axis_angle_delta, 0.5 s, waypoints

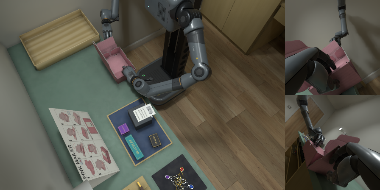R 385 -188 839, 33 62 -71, 33 63 70, 15, tips 17 35 121, 26 71 124, 6 63 123, -13 40 66. L 427 109 843, 0 -51 -86, 1 86 -51, 27, tips 17 -25 123, 25 -68 124, 6 -68 124, -13 -40 66. Base. Camera 778 800 2063, -25 -37 -90, -82 57 -1

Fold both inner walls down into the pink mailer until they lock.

right position: 2.2 3.4 2.5; rotation: -0.48 0.19 0.86 20.5; gripper: 2.6; thumb: -0.1 -0.9 0.2; index: 0.0 -0.2 0.1; middle: 0.0 0.7 0.2; ring: 0.0 0.0 0.1
left position: 0.0 0.1 -0.3; rotation: 0.89 0.46 0.08 0.4; gripper: 2.6; thumb: 0.0 0.0 0.0; index: 0.0 0.0 0.0; middle: 0.0 0.2 0.0; ring: 0.0 0.0 0.0
base: 0.0 0.0 0.0
